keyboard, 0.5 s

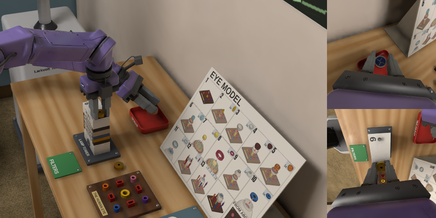R -127 839 1079, 0 100 0, 84 0 55, 25. L 24 927 1243, 80 58 -18, -22 0 -98, 34. Camera 998, 4 60 80, 100 -6 0

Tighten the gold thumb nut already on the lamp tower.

R> a1 e32 x11 L> f29 s2 x6
